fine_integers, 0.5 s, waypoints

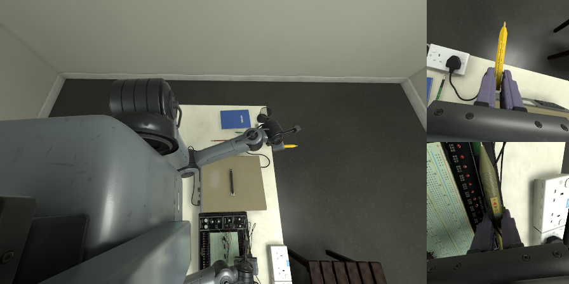R 312 -206 99, 30 -1 -96, 95 -3 30, 17. L 510 291 270, 49 0 -87, 0 -100 0, 13. Base. Camera 164 56 990, 3 36 -93, 100 -7 0
31248,-20558,9926,20869,20305,3112,1680,50978,29148,26961,30344,-65,8018,1349,0,0,0

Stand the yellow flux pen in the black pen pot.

31448,-20572,10126,20916,20308,3059,2780,50997,29084,26951,30363,46,8043,0,-12,-1,1
